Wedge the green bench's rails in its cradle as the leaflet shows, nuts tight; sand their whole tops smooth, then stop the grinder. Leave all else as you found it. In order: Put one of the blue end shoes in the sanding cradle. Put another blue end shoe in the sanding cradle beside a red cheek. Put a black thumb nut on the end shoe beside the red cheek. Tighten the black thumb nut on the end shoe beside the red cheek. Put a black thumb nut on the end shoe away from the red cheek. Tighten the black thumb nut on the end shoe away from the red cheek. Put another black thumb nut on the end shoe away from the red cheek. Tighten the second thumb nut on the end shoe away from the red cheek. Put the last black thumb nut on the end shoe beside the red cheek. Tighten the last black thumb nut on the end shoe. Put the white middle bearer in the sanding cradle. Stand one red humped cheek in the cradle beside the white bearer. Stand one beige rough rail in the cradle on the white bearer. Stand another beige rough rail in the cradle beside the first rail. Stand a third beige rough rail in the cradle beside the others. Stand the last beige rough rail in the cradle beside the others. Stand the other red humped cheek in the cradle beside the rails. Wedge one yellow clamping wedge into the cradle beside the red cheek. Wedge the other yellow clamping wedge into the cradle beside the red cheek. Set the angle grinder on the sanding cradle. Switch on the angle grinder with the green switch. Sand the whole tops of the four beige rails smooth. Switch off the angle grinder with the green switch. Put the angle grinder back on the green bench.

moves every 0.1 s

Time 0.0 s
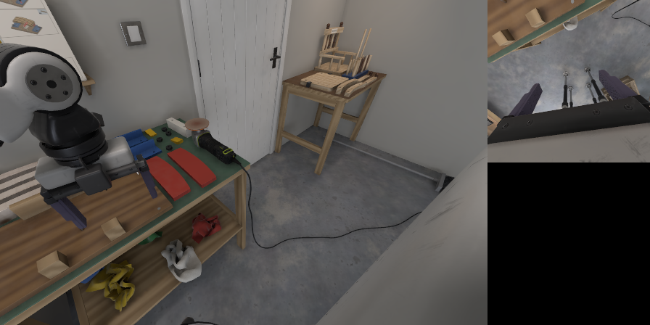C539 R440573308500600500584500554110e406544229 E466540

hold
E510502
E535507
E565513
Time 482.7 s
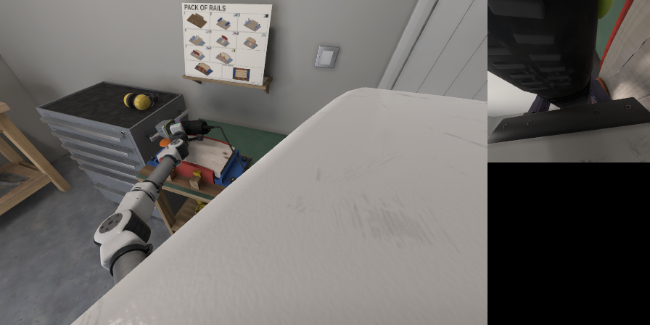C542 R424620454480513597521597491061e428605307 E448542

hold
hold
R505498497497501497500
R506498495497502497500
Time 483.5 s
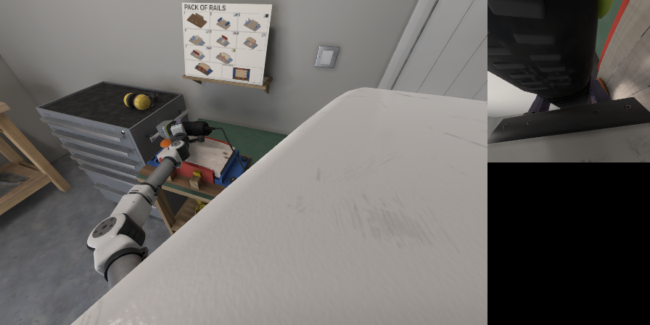C542 R427620451480513597520598491061e425606304 E448542

R514497492e494497495
R514497492499501499500e494497495
R514497494e495496497
R514497495499501499500e496495498
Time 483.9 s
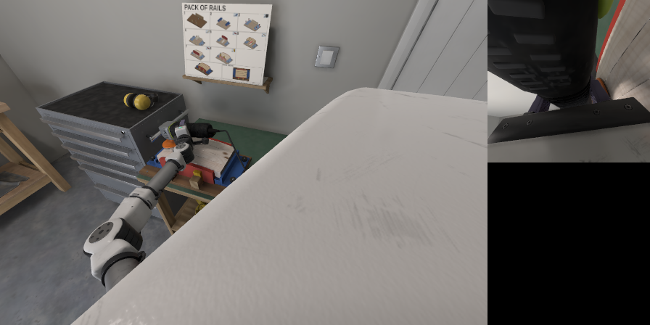C542 R431619448480511597518598492061e424607303 E448542

R514497496499501499500
R514496496499501499500
R515497495498501499500
R514497495498501500500
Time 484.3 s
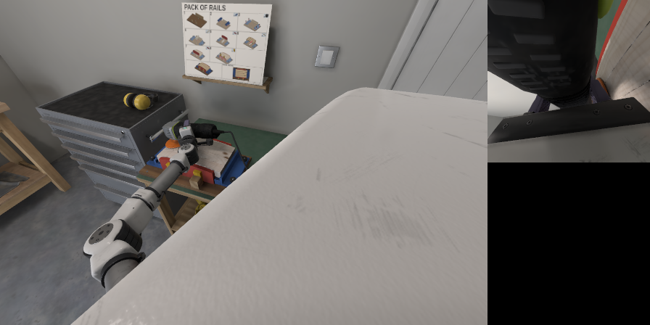C542 R436619447480510597516598493061e424608302 E448542

R513498495499501500500
R513498495499500500500
R512498495499500500500
R513498495498501500500
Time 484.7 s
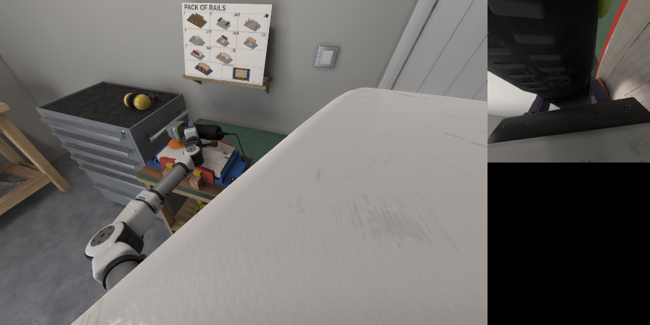C542 R441618445480508598513599494061e424610302 E448542

R512498495498500500500
R513499495498500500500
R512499495
R512499496499501499500
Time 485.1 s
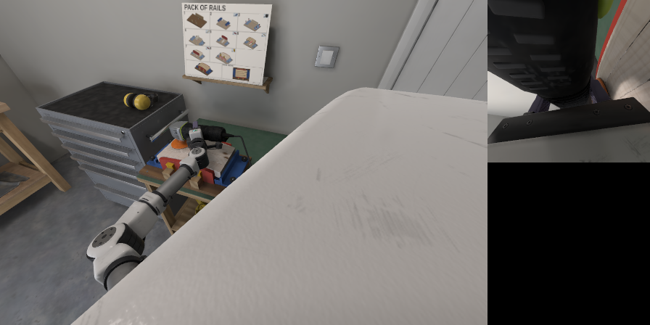C542 R446618443480507598510599495061e424611301 E448542

R512499496499500500500
R512499496
R513498495498500499500
R512498495498501499500
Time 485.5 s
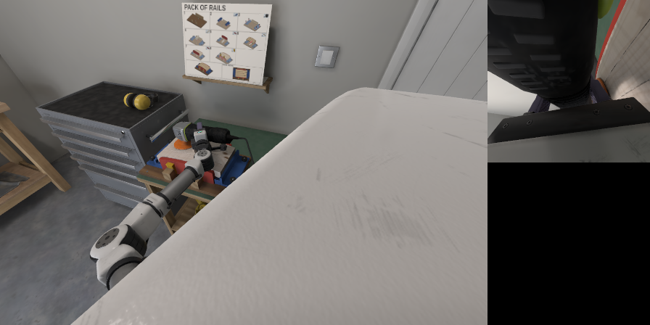C542 R450619441479506598508600496061e425613301 E448542

R513498496499501499500
R512498496499501499500
R513498496499501499500
R513498496499501500500e500497501
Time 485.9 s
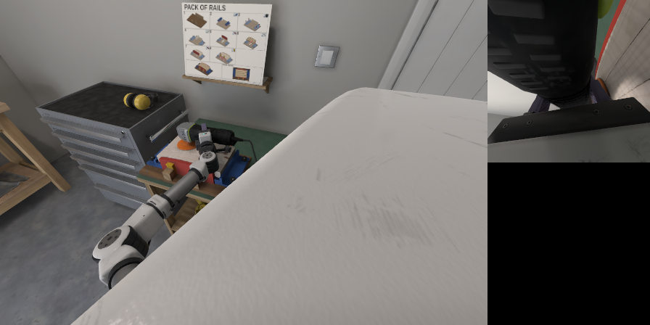C542 R455619440479505598506600496061e426614301 E448542

R513498496e500498501
R512498495499500500500e500499500
R510499495e501499501
R511499495499500501500e501499501
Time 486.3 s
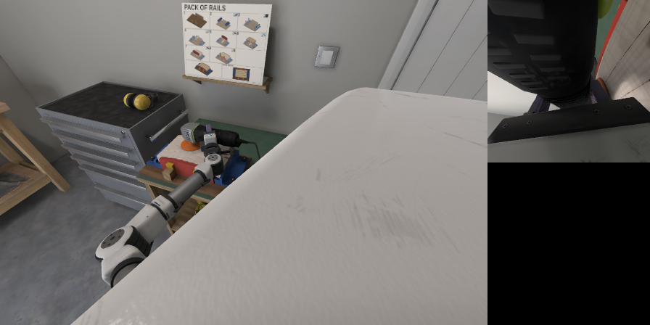C542 R460619438480503598504600497061e427615302 E448542

R511500495e501500501
R511500495499500500500e501500501
R511500496498499500500e502499502
R512500496498500500500e502499502
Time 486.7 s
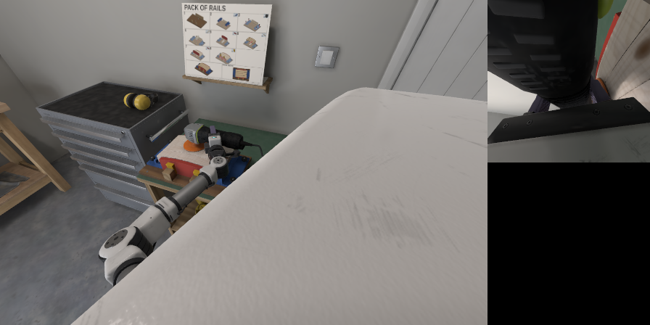C542 R465620436479502598500600498061e428616302 E448542

R512500496498500500500e501499501
R511500496499500500500e501500501
R511500496499500500500e502500502
R511500495e502500501
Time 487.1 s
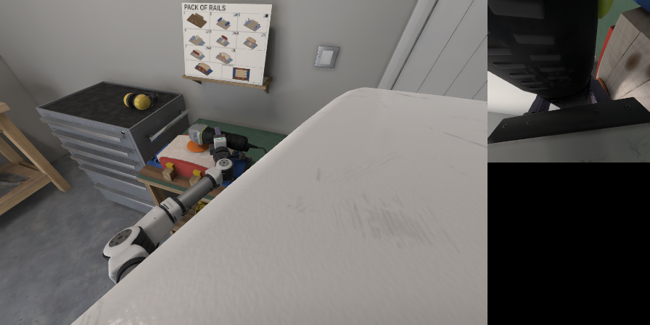C542 R469620434479500598498600499061e429617303 E448542

R511500495498500500500e502500501
R511500496499500500500e502500502
R512500496e502500502
R512499496499500499500e502500502
